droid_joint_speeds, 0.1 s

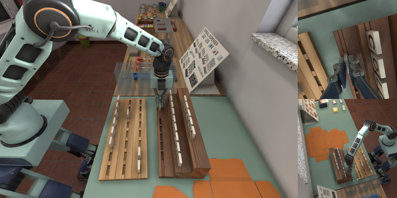R joints -5 45 28 86 -24 55 -52, 550 221 62, 0 0 -100, 100 2 0, 7. Torso joints 268. Base. Camera 518 -292 580, -3 72 -69, 100 3 -2

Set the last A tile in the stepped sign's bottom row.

[0.00, 0.00, 0.00, 0.00, 0.00, 0.00, 0.00, 0.84, 0.000, 0.000, 0.000, 0.00]
